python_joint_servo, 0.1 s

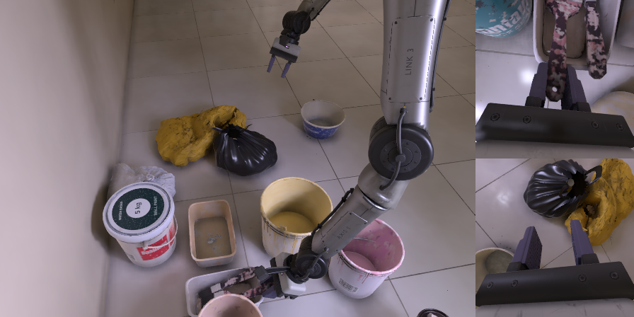R joints -48 38 -18 115 -147 24 -60, 117 -236 330, 39 45 -80, 92 -28 28, 42. L joints -12 23 -20 40 1 8 -148, 206 429 97, 54 4 -84, 7 -100 0, 22. Torso joints 32. Base. Camera 304 792 953, -3 -70 -71, -100 5 0
right.servo_j([-0.844, 0.668, -0.316, 2.014, -2.571, 0.413, -1.047])
right.gripper.move(0.042)
left.servo_j([-0.210, 0.410, -0.344, 0.705, 0.026, 0.139, -2.580])
left.gripper.move(0.022)
torso.move(0.032)
base.move(0.000, 0.000, 0.000)

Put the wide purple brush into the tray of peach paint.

left.servo_j([-0.226, 0.415, -0.338, 0.739, 0.026, 0.121, -2.580])
left.gripper.move(0.000)
